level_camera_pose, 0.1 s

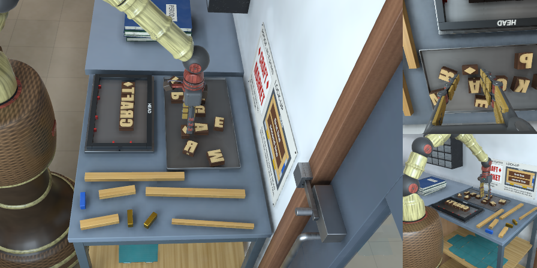R 62 1126 989, 0 100 -1, -7 1 100, 57. Base. Camera 1197, 7 77 64, 100 -9 0
R515782497500600499493501600057 B500500500

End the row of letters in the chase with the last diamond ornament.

hold
